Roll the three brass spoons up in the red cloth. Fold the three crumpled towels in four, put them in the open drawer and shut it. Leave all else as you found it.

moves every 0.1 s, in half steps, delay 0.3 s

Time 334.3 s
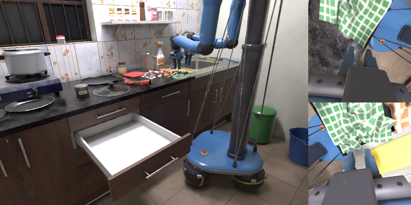C522 R568572650487599491454502589025e644525619 L541572614509599510581499441026e575525539

R525504482502482500500 L499504488502516500500
R508502495500494500500 L500500496
hold
hold
hold
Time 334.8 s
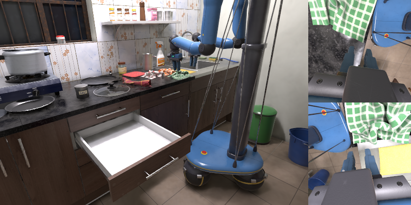C522 R577573643489599490433500574025e655525613 L540574609511599511567500425026e576525536

hold
hold
R502500500 L502498500
hold
hold
hold
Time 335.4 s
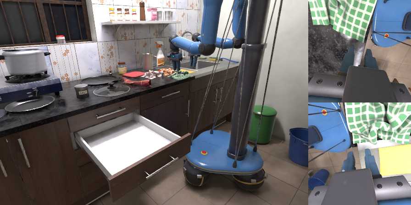C522 R577574643489599490433500574025e654525613 L540574610511599511567500426026e576525536

R495522494504500498500 L505524506496500502500
R489546487506500495500 L507548511495500506500
R485554485505500494500 L507554513495500506500
R485552487505500494500 L507552511495500506500
R485552485506500495500 L505554512495500506500
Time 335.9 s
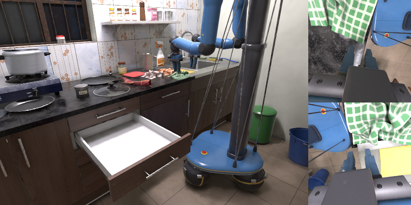C522 R577577642490599492433500574025e655525613 L541577611510599509567500426026e576525537

R489548487506500495500 L505548512495500506500
R493528493 L505528508
R498508498502500500500 L502508502
hold
hold
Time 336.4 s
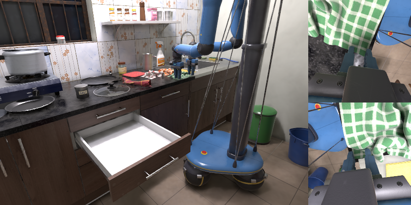C522 R573592639496600497433500574025e651525616 L542592614504600503567500426026e575525540

hold
hold
L500500500
R500504500 L502504502
R500510500 L504510504
R500510500 L504510504
